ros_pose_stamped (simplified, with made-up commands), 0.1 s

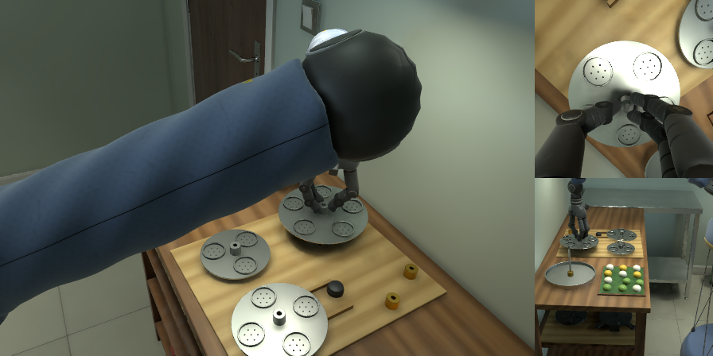R 859 -305 86, -1 3 -100, -50 87 3, 11, tips 0 -16 176, 15 19 178, -15 16 177. Base. Camera 160 -738 710, 62 54 -57, 68 -74 3
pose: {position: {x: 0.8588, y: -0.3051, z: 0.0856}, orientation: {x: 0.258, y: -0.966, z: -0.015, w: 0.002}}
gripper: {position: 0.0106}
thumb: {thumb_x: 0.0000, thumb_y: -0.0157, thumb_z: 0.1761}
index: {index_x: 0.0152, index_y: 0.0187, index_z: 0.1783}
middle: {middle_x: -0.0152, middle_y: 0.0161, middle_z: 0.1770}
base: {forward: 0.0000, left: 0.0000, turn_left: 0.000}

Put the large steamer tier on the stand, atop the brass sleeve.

pose: {position: {x: 0.8710, y: -0.2701, z: 0.1216}, orientation: {x: 0.258, y: -0.966, z: -0.014, w: 0.004}}
gripper: {position: 0.0000}
thumb: {thumb_x: 0.0000, thumb_y: 0.0030, thumb_z: 0.1675}
index: {index_x: 0.0152, index_y: 0.0006, index_z: 0.1712}
middle: {middle_x: -0.0152, middle_y: 0.0031, middle_z: 0.1719}
